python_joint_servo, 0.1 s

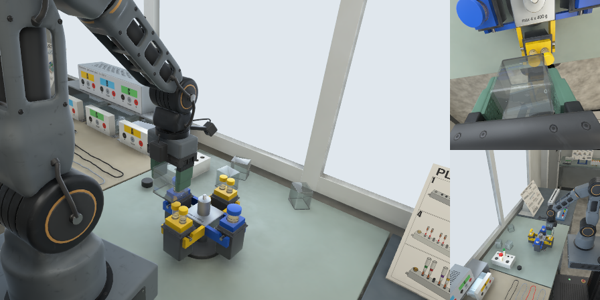R joints 6 -6 140 1 46 5, 329 -28 221, 0 1 -100, -20 -98 -1, 61. Torso joints 589. Base. Camera -191 -369 591, 83 35 -43, 43 -90 9
arm.servo_j([0.111, -0.101, 2.444, 0.010, 0.803, 0.086])
arm.gripper.move(0.061)
torso.move(0.589)
base.move(0.000, 0.000, 0.000)

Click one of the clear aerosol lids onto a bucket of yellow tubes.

arm.servo_j([0.191, -0.084, 2.465, -0.003, 0.755, 0.022])
arm.gripper.move(0.051)
